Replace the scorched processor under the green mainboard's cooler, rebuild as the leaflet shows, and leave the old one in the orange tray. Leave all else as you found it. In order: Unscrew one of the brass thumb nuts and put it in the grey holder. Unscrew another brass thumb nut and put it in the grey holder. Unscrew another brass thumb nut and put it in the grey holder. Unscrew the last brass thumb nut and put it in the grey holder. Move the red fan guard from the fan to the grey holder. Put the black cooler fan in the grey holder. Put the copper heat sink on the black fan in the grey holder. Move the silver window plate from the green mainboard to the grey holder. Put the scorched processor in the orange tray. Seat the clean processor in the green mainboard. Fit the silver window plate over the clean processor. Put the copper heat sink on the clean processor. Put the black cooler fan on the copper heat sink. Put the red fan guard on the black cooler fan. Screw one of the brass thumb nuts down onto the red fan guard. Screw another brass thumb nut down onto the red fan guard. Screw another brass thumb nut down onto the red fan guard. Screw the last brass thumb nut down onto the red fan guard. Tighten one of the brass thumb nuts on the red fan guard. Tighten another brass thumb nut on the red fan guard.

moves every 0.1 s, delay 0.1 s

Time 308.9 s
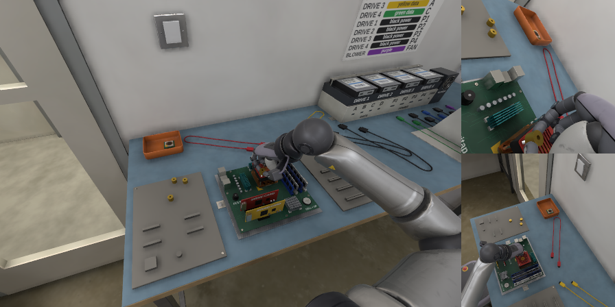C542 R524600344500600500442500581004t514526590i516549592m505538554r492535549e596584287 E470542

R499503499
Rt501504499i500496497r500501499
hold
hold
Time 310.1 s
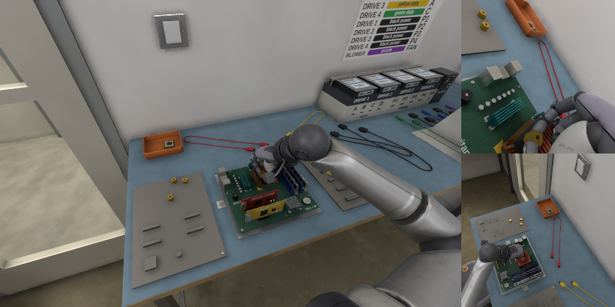C542 R524602344500600500453500588004t515527590i516549591m505538553r492536547e596584286 E470542

R500501498500553500500
R500501498499561500500
R499501498500566500500
R499501498500568499500
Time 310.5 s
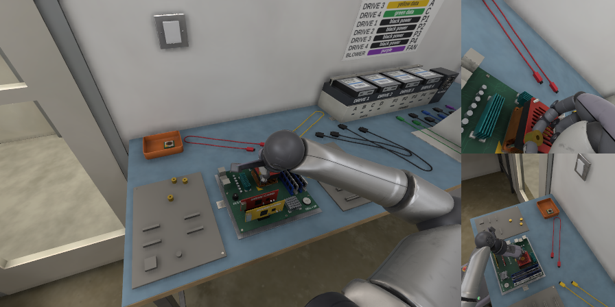C542 R525602344499600499516501599004t515527590i516549591m505538553r492536547e592575293 E470542

R498501498500568499500e456442533
R498501498500568499500e450442526
R498501498500568499500e447441517
R498501498500569499500e445442509
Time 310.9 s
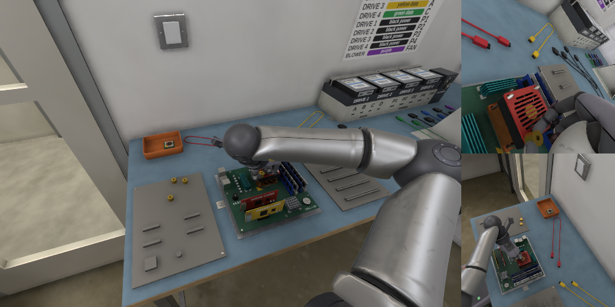C542 R524602343499600500583501555004t515527590i516549591m505538553r492536547e578554305 E470542

R498501498500569499500e445448502
R498501499500569499500e447458499
R497500500501569500500
R497500500501569500500e476494506
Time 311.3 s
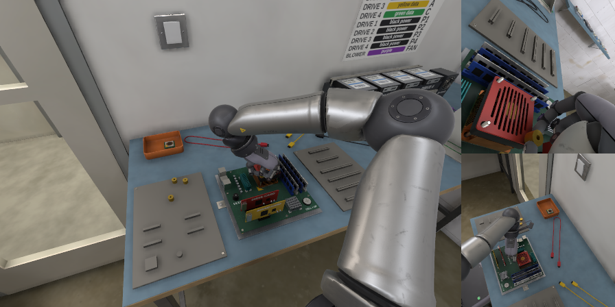C542 R525602342500600499597500475004t515527590i516549591m505538553r492536547e560536307 E470542

R498500501500568500500
R498501501500568500500
R498501501500568500500e514513503
R498500501500569500500
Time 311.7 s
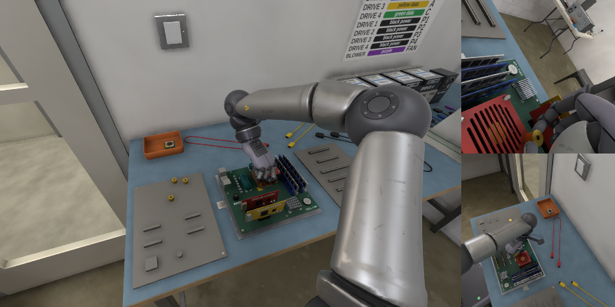C542 R524602343500600500546500411004t515527590i516549591m505538553r492536547e554535309 E470542

R499501502500569500500e534514494
R499501502500568500500e548523489
R500501502500568500500e561538484
R500501501500567501500e566553479
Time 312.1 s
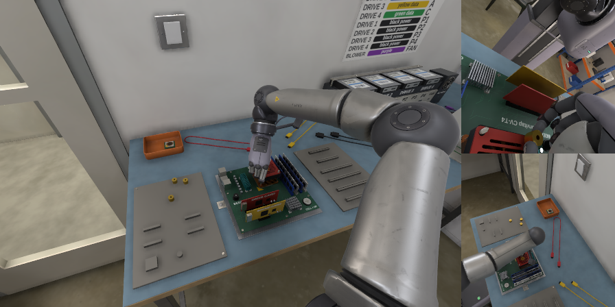C542 R523602343500600501465501406004t515527590i516549591m505538553r492536547e565540307 E470542

R500501501499561501500e559560477
R500500501499553501500e546561478
R500500501499540501500
R500500500500528500500
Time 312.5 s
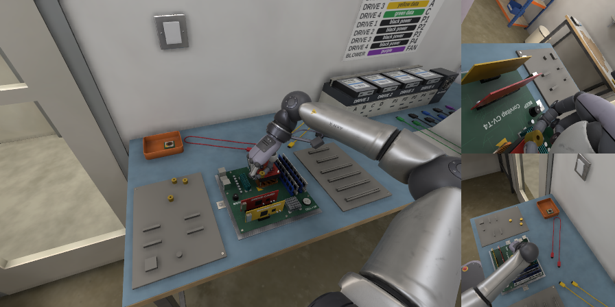C542 R523602344500600500412500452004t515527590i516549592m505538553r492536547e585559300 E470542

R500500500500516500500
hold
hold
hold
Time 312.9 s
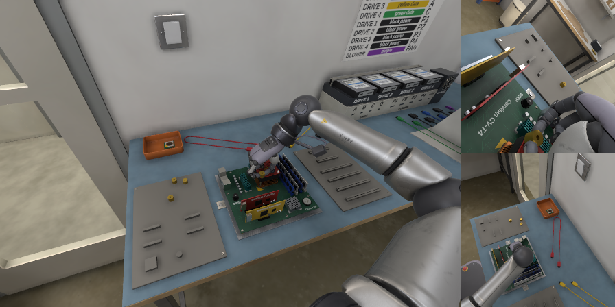C542 R523602344500600500405500470004t515527590i516549592m505538553r492536547e590567296 E470542

Rt502507497i501492496
R500499499500498500500t501502499i500497499
R500499499500491500500t500499500i500501500e496494504
R500499499500482500500t500498500i500502500
R499499499501469499500t499496500i500503499
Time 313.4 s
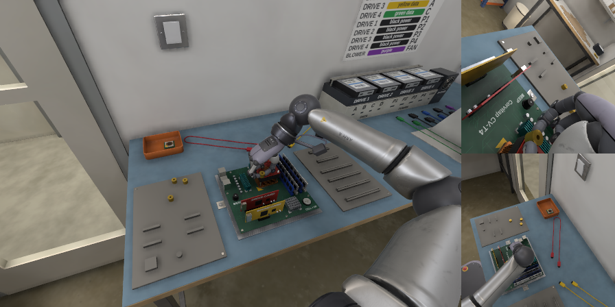C542 R523602344500600500407500464005t515526591i516550592m505538553r492536547e589567297 E470542

R499499499501458499500t500495500i500504500
R498499498500447500500t500498500
R498500498500439500500i500502500
R498500498500435500500i499502500m500499504r500499503
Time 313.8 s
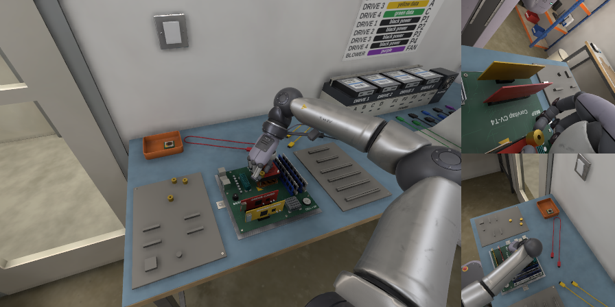C542 R524602343500600500438500422011t515522590i516554592m505538553r492536547e581557303 E470542

R499499498500433500500m500500505r500498505
R500499498500433500500t499500500m500500505r500498506
R500499498500432500500i499500500m500500505r500499505e469481508
R500499498500432500500m500500504e470470500
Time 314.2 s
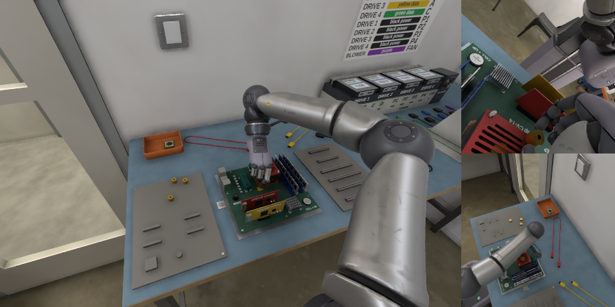C542 R524602343500600501516501401011t515523590i515556592m505537558r492534552e566550311 E470542

R500499498500432499500m500500503r500500502e471459491
R501498498500433499500m500500502e476456483
R502498498500433499500
R502498499500433500500e507480482
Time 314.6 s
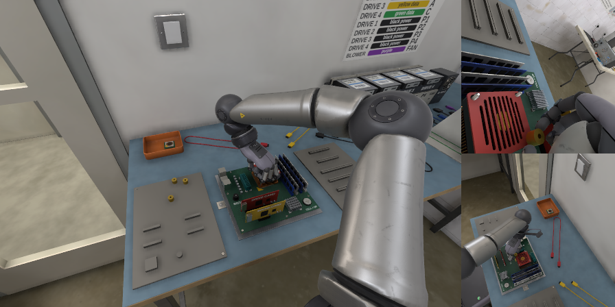C542 R524602343500600501584500445011t514523590i515556592m505537562r492534555e556537309 E470542

R502499500500433500500
R501500500500433500500
R500499500500433500500e544513484
R499499500500433500500e554527484
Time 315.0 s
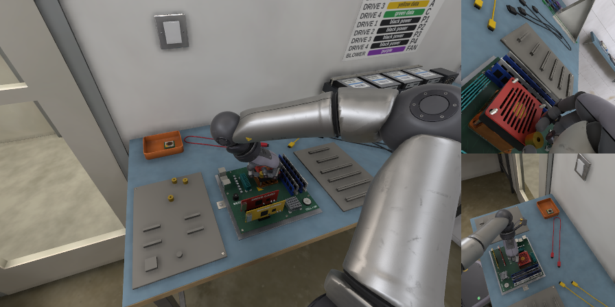C542 R525602343500600500597500525011t514523590i515556592m505537562r492534555e562532303 E470542

R499499500500433500500e564555486
R498500501500433499500e566585488
R498500501501434500500e556610486
R499499502501435500500e541612480
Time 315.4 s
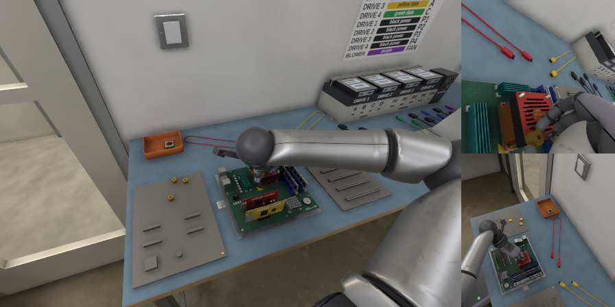C542 R524602343499600499546501589011t514523590i515556592m505537562r492534555e583549298 E470542

R499499501501436500500e525591474
R501500501501441499500e517558472
R502500501502448499500
R501499501501460500500
